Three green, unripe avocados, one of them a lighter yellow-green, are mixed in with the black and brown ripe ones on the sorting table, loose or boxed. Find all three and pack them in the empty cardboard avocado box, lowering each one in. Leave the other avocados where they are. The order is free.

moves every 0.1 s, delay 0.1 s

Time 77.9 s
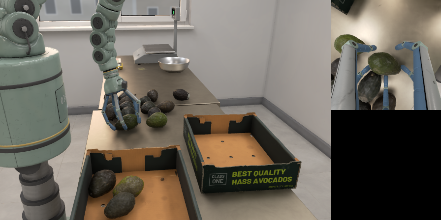C523 R461625512528594483409532528095t500447691i551483692m532544692r468544692l449483692e454501522

Rt500505500i495502500m497496500r503496500l505502500
Rt500505500i495502500m500500499r503496500l505502500
Rt500505500i495502500m500501500r503496500l499500500
Rt500499500i495502500r503496500l499500500
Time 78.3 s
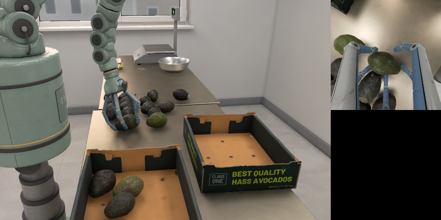C523 R461625512528594483409532528087t500453691i545486692m531543691r472539692l453485692e454501522

Rt500499500i495502500r503496500
Ri495502500r503496500
Ri495502500r503495500
Ri495502500r503495500
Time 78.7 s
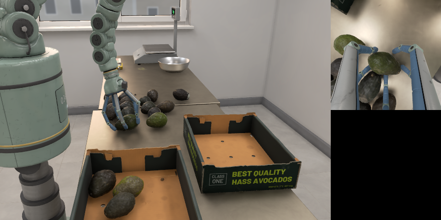C523 R461625512528594483409532528084t500452691i538488692m532544692r475534692l452484692e454501522

Ri495502500r503495500
Ri495502500r500500499
Ri495502500
Ri495502500
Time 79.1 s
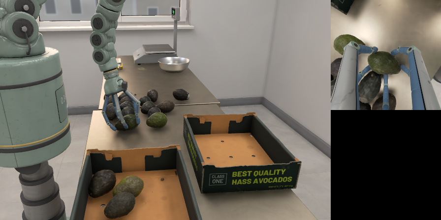C523 R461625512528594483409532528083t500451692i533489692m532544692r476533692l452484692e454501522

Rt500503499i496501498m498497499r503496499l504501499
Rt500508499i491503497m494491499r507490498l511503499
Rt500511499i486505496m491487498r510486497l516505498
Rt500510499
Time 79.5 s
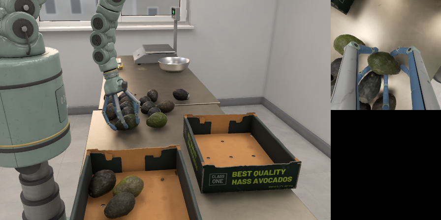C523 R461625512528594483409532528079t500454691i530490691m530542691r477532691l453485691e454501522

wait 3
R500499500
R500494500
R500488500
R500482499
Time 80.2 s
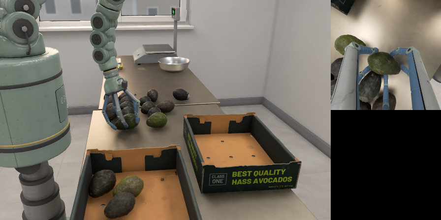C523 R461623512528594483409532528078t500455691i529490691m530541691r477532691l454485692e454499522

R501477499
R504470499
R507465497
R512467493
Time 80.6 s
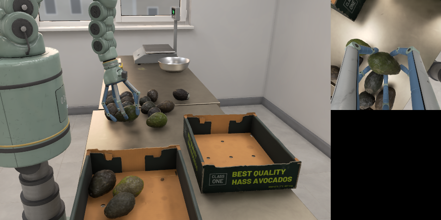C523 R462613512528594483409532528078t500455691i529490691m530541691r477532691l454485692e451490522

R516474490
R516484492
R511492494
R506496497
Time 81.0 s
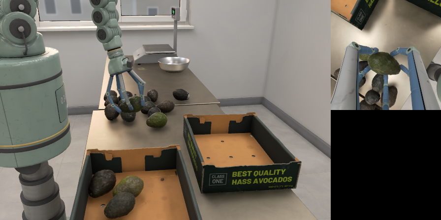C523 R468604508528594483409532528078t500455691i529490691m530541691r477532691l454485692e447477522

hold
R500499500
hold
hold
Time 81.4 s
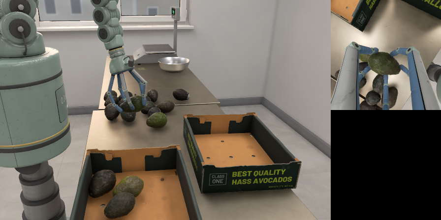C523 R469603508528594483409532528078t500455691i529490691m530541691r477532691l454485692e446476522

R507499497500501499500
R515498492501503499500
R527497485501506498500
R536496481501508496500
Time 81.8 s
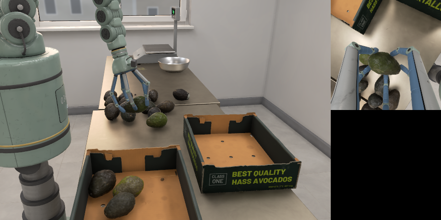C523 R475603504529594482411533532078t500455691i529490691m530541691r477532691l454485692e449476520

R537496480500509496500
R535495479500510495500
R537494482500511494500e510505499
R541494480500514493500e521504485
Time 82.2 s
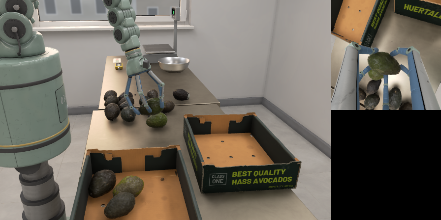C523 R491601496532592478419538544078t500455691i529490691m530541691r477532691l454485692e453478519

R545494479501516492500e528501472
R545494478502517492500
R543494478502517491500
R542494479504516490500
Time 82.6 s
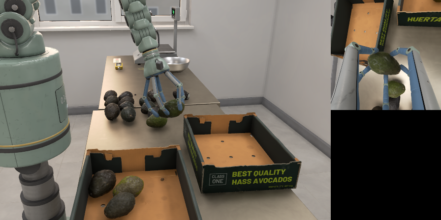C523 R507600487534590473434544561078t500455691i529490691m530541691r477532691l454485692e463479509

R542494479506515490500
R540494479508515491500i489504497r510487496
R539495480510514491500
R539494480511513491500
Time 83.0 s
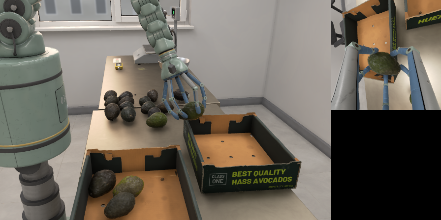C523 R524598478539588472455544577078t500455691i530490691m530541691r477532691l454485692e471481498

R537495480512513492500
R538494480514512493500
R537497480514511493500
R535499479512510494500
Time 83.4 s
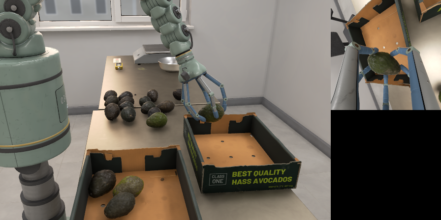C523 R540596470543588482474532591078t500455691i530490691m530541691r477532691l454485692e476483483

R532503481511509496500
R530507482511509496500
R530511482510508496500
R529516484509507497500
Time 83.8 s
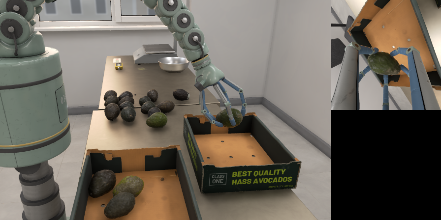C523 R553598463546588490488517598078t500455691i530490691m530541691r477531691l454485692e479490473

R528524487509507497500
R527536488510508496500
R523541491507507497500
R515539496504504498500t500509498i489504497r510488496
